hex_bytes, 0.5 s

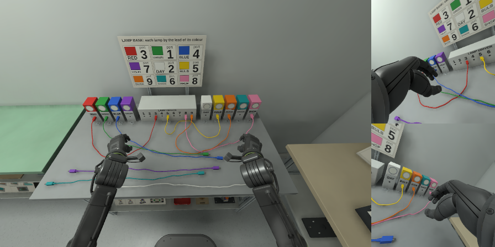R 229 498 335, -2 85 52, 48 -45 76, 21, tips 13 22 104, 20 56 106, 5 57 105, -8 34 56, -18 33 50. L -238 496 333, 3 85 52, 48 45 -76, 21, tips 13 -22 105, 20 -57 105, 6 -56 105, -8 -34 55, -18 -33 50. Base. Head 0 48. Camera 1513, 0 74 67, 100 0 0

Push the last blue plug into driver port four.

8118018088027FF800BBF8008008008008008008008008008008008008008008007F57F480C7FE7FF800BCD80080080080080080080080080080080080080080080088756B630800800
